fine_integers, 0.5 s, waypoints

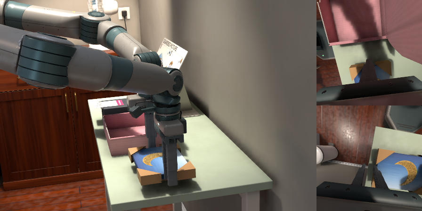R 613 -406 51, 0 -1 -100, -3 100 -1, 30. L 608 -167 51, 0 1 -100, 100 2 0, 0. Base. Camera 388 -1498 580, 18 94 -28, 98 -20 -5
61343,-40551,5071,401,-31373,147,3027,60810,-16722,5065,-21911,-22424,-57,0,0,0,0

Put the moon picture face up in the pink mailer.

57935,-32926,9507,54,-31389,-3,3163,57860,-9617,9529,-22259,-22210,-46,25,0,4,-1
